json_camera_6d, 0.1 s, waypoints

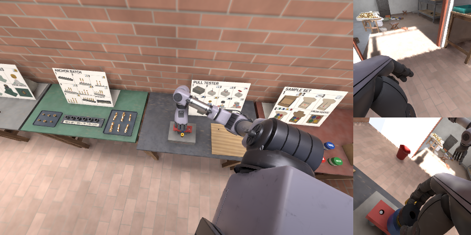R 45 45 836, 1 46 89, -2 89 -46, 36, tips 15 23 124, 23 73 125, 5 75 125, -13 69 122, -33 70 110. L -229 620 546, -49 25 83, 18 -91 38, 96, tips 15 12 123, 26 -105 124, 5 -106 125, -16 -106 122, -40 -102 103. Base. Head -59 63. Camera 1748, 0 -45 -89
{"right": {"position": [0.045, 0.045, 0.836], "rotation": [1.000, 0.017, -0.015, -0.022, 0.888, -0.459], "gripper": 0.036, "thumb": [0.015, 0.023, 0.124], "index": [0.023, 0.073, 0.125], "middle": [0.005, 0.075, 0.125], "ring": [-0.013, 0.069, 0.122], "little": [-0.033, 0.070, 0.110]}, "left": {"position": [-0.229, 0.620, 0.546], "rotation": [-0.851, -0.338, -0.402, 0.182, -0.908, 0.378], "gripper": 0.096, "thumb": [0.015, 0.012, 0.123], "index": [0.026, -0.105, 0.124], "middle": [0.005, -0.106, 0.125], "ring": [-0.016, -0.106, 0.122], "little": [-0.040, -0.102, 0.103]}, "base": [0.000, 0.000, 0.000], "head": [-1.032, 1.102]}

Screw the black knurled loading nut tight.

{"right": {"position": [0.045, 0.045, 0.835], "rotation": [0.994, 0.095, -0.054, -0.109, 0.887, -0.449], "gripper": 0.022, "thumb": [0.018, 0.050, 0.116], "index": [0.022, 0.056, 0.121], "middle": [0.005, 0.064, 0.122], "ring": [-0.013, 0.067, 0.122], "little": [-0.033, 0.068, 0.110]}, "left": {"position": [-0.229, 0.620, 0.546], "rotation": [-0.851, -0.338, -0.402, 0.182, -0.908, 0.378], "gripper": 0.096, "thumb": [0.015, 0.012, 0.123], "index": [0.026, -0.105, 0.124], "middle": [0.005, -0.106, 0.125], "ring": [-0.016, -0.106, 0.122], "little": [-0.040, -0.102, 0.103]}, "base": [0.000, 0.000, 0.000], "head": [-1.019, 1.103]}
